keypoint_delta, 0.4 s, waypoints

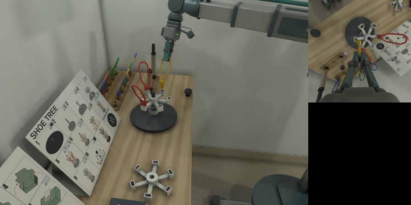R 56 475 1004, -19 93 -30, -56 -36 -75, 5. Base. Camera 749, 0 59 81, 100 1 0

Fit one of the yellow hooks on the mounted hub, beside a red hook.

R500504499498498496504502504 B499500500
